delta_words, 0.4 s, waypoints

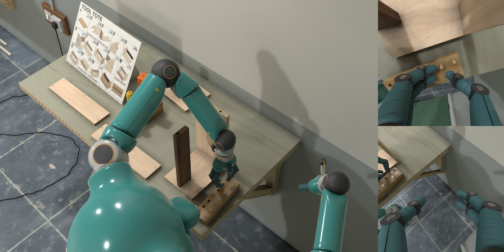R 369 1391 931, -5 85 53, 100 1 9, 60, tips 0 -39 146, 12 38 147, -12 38 147. L 84 1535 1063, 0 100 0, 90 0 44, 18, tips 0 18 146, 12 -17 147, -12 -17 147. Base. Camera 1605, -2 76 65, 100 3 0

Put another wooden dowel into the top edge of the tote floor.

R right 0 open 1t500500500i500500500m500500500 L right 1 down 23t500500500i500500500m500501500 B500500500
